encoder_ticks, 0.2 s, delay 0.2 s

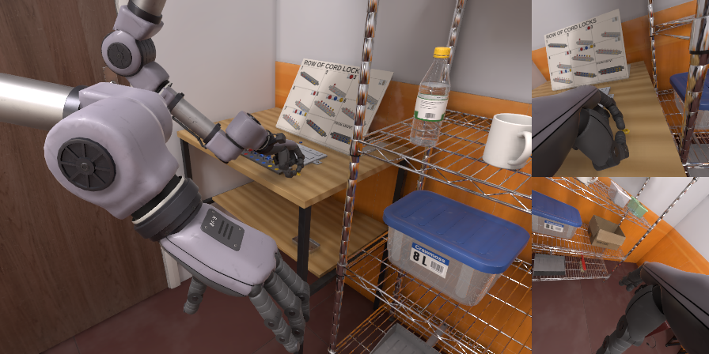R joints -58 0 137 0 -42 0, 167 -270 969, 0 0 -100, 100 0 0, 96, tips 15 -12 123, 26 105 124, 5 106 125, -16 106 122, -40 102 103. L joints -40 3 88 -74 -32 135, 226 337 835, 39 -4 -92, -39 -91 -13, 0, tips 15 -36 109, 21 -53 110, 5 -44 68, -12 -41 60, -27 -39 55. Torso joints 638. Base. Camera 219 -541 1273, -8 89 -45, 100 9 -1
1390,2048,3608,2048,1567,2048,96,15,-12,123,26,105,124,5,106,125,-16,106,122,-40,102,103,1596,2078,3051,1207,1683,3588,0,15,-36,109,21,-53,110,5,-44,68,-12,-41,60,-27,-39,55,638,0,0,2048

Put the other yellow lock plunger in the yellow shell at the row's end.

1390,2048,3608,2048,1567,2049,96,15,-12,123,26,105,124,5,106,125,-16,106,122,-40,102,103,1577,2124,3035,1047,1686,3598,0,16,-40,107,21,-50,108,5,-44,68,-12,-41,60,-27,-39,55,638,0,0,2048
